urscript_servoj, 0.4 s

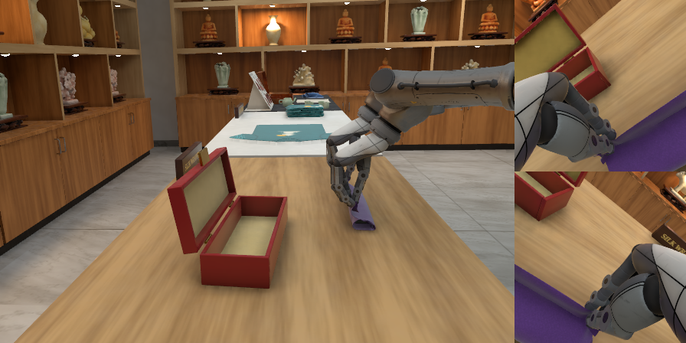R joints 78 37 -68 96 49 -82 76, 747 -52 867, 0 0 -100, 100 -3 0, 0, tips 17 40 135, 26 53 135, 7 52 136, -11 51 131. L joints 88 52 -79 79 -109 62 -129, 751 150 866, -1 0 -100, -100 3 1, 0, tips 17 -42 136, 27 -54 136, 6 -53 136, -11 -51 132. Torso joints 557. Base. Camera 868 1069 1165, 9 -96 -25, -100 -8 -3
servoj([1.3589, 0.6533, -1.1930, 1.6720, 0.8597, -1.4334, 1.3288]) # right
rq_move(255) # right
set_thumb([0.017, 0.040, 0.135]) # right
set_index([0.026, 0.053, 0.135]) # right
set_middle([0.007, 0.052, 0.136]) # right
set_ring([-0.011, 0.051, 0.131]) # right
servoj([1.5362, 0.9037, -1.3813, 1.3777, -1.8991, 1.0742, -2.2575]) # left
rq_move(255) # left
set_thumb([0.017, -0.042, 0.136]) # left
set_index([0.027, -0.054, 0.136]) # left
set_middle([0.006, -0.053, 0.136]) # left
set_ring([-0.011, -0.051, 0.132]) # left
set_torso([0.557])
set_base([0.000, 0.000, 0.0000])

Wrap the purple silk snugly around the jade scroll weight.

servoj([1.3321, 0.6073, -1.2150, 1.5557, 0.8176, -1.3540, 1.2883]) # right
set_thumb([0.018, 0.058, 0.129]) # right
set_index([0.023, 0.043, 0.132]) # right
set_middle([0.006, 0.047, 0.133]) # right
servoj([1.4972, 0.8433, -1.3882, 1.2662, -1.9174, 1.0143, -2.3030]) # left
set_thumb([0.020, -0.063, 0.129]) # left
set_index([0.023, -0.043, 0.132]) # left
set_middle([0.006, -0.048, 0.133]) # left
set_base([0.000, 0.000, -0.0001])
